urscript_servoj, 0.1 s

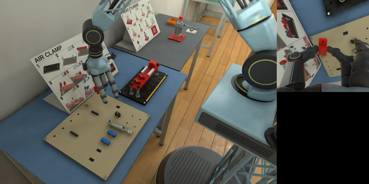R joints 0 43 31 107 -33 39 -115, 649 255 954, 0 1 -100, -97 25 0, 22, tips 0 -24 175, 30 105 171, 0 21 178, -30 107 171. Torso joints 585. Camera 109 683 1547, 42 -60 -68, -79 -61 5
servoj([-0.0018, 0.7484, 0.5328, 1.8705, -0.5804, 0.6750, -2.0126])
rq_move(219)
set_thumb([0.000, -0.024, 0.175])
set_index([0.030, 0.105, 0.171])
set_middle([0.000, 0.021, 0.178])
set_ring([-0.030, 0.107, 0.171])
set_torso([0.585])

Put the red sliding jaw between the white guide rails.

servoj([0.0057, 0.6787, 0.4787, 1.9226, -0.4808, 0.6567, -1.7962])
rq_move(243)
set_thumb([0.000, -0.006, 0.168])
set_index([0.030, 0.097, 0.176])
set_middle([0.000, -0.006, 0.166])
set_ring([-0.030, 0.103, 0.172])
